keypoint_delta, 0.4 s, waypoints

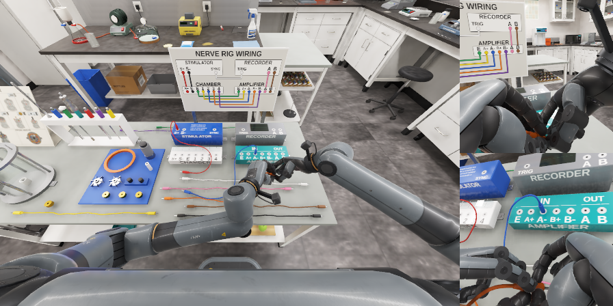R 164 532 299, -70 60 -38, 1 54 84, 0, tips 16 35 106, 25 55 109, 6 45 63, -14 43 57. L 154 509 296, 63 75 23, 2 28 -96, 1, tips 16 -38 122, 24 -54 123, 6 -57 124, -13 -40 64. Base. Head 0 52. Camera 662, 0 79 62, 100 0 0

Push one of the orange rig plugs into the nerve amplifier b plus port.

R500499499500499497500503505t504509496i499491495m500500500r500500500 L501499501499500503500503494t504478491i499509496m500512495r500500495 B500500501
